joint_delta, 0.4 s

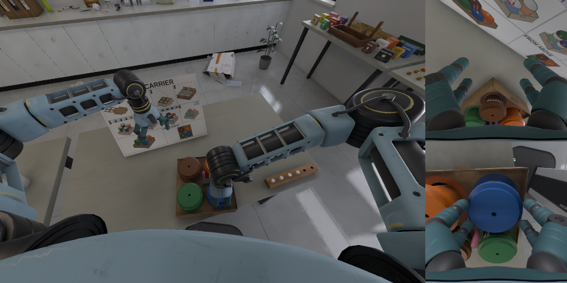R joints 90 15 -110 125 -102 73 101, 263 -1 108, 0 0 -100, -98 -18 0, 78, tips 19 -47 131, 19 47 131, -19 47 131, -19 -46 131. L joints 80 62 -88 105 -96 84 10, 463 279 152, 0 0 -100, 83 -55 0, 79, tips 19 48 131, 19 -47 131, -19 -48 131, -19 48 131. Torso joints 736. Base. Head 6 56. Camera 124 9 630, 55 5 -83, 10 -100 0

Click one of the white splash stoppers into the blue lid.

R514508518511522512496501t500499500i500500500m500501500r500498500 L500500500500500500500499t500500500i500499500m500499500r500500500 B500500500
